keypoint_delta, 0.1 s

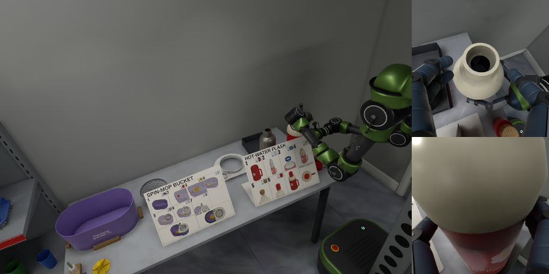R 456 1053 1325, -91 24 34, 35 -1 94, 108, tips 0 -62 146, 12 63 147, -12 63 147. L 447 920 1301, 6 65 76, 100 0 -8, 79, tips 0 49 145, 12 -47 147, -12 -47 146. Base. Camera 1205, -8 60 80, 99 14 0

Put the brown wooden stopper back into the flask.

R500500500505499514495499486t500540500i500470502m500467501 L534468464493507501483511484t500500500i500499500m500500500 B500500500
